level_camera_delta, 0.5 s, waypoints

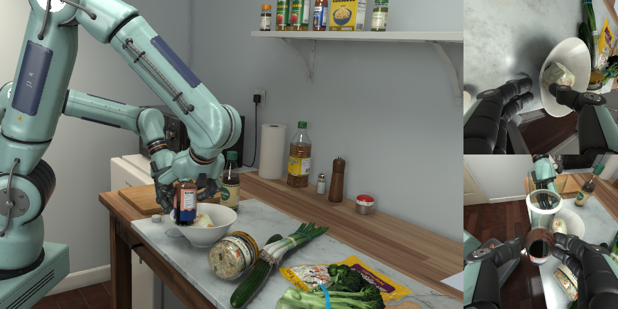R -92 345 1024, -24 70 68, 95 1 32, 46, tips 0 -37 176, 15 31 178, -15 32 177. L -126 471 1247, 43 82 -38, 62 -57 -54, 29, tips 0 26 177, 15 -25 178, -15 -25 178. Camera 554, 1 24 97, 100 -5 0

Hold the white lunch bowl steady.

R498515485461499508486t500514497i500489498m500489497 L500500500500500501482t500490500i500509500m500509500
